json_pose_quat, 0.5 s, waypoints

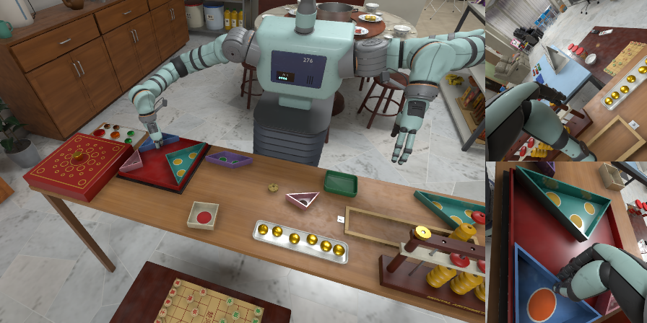R 354 -486 29, -27 -24 -93, 70 62 -36, 0, tips 13 31 104, 18 43 106, 3 45 104. L 451 301 302, 0 0 -100, -100 0 0, 81, tips 13 10 103, 18 -89 104, 3 -90 105. Base. Camera 1030 103 727, -68 -23 -70, -31 95 -1
{"right": {"position": [0.354, -0.486, 0.029], "rotation": [0.076, -0.405, -0.896, 0.166], "gripper": 0.000, "thumb": [0.013, 0.031, 0.104], "index": [0.018, 0.043, 0.106], "middle": [0.003, 0.045, 0.104]}, "left": {"position": [0.451, 0.301, 0.302], "rotation": [0.001, 0.707, -0.707, 0.000], "gripper": 0.081, "thumb": [0.013, 0.010, 0.103], "index": [0.018, -0.089, 0.104], "middle": [0.003, -0.090, 0.105]}, "base": [0.000, 0.000, 0.000]}

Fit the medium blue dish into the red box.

{"right": {"gripper": 0.009, "thumb": [0.013, 0.025, 0.104], "index": [0.019, 0.052, 0.107], "middle": [0.003, 0.050, 0.104]}, "left": {"position": [0.450, 0.302, 0.302]}, "base": [0.000, 0.001, 0.000]}
